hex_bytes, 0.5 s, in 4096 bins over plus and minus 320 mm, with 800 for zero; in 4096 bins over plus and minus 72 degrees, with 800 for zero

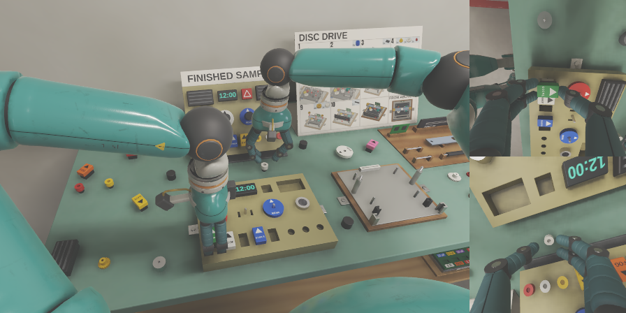R 89 463 521, 0 100 0, -100 0 6, 26, tips 0 -22 145, 12 21 147, -12 21 146. L -36 452 285, -1 100 -1, -19 0 98, 29, tips 0 24 145, 12 -23 147, -12 -22 147. Base. Camera 1319, 1 67 74, 100 -1 0

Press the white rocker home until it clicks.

7F780084380E7FC800C9F8008008008008008008008008007FF7FC83380D81C81CE1D800800800800800800800800800800800800
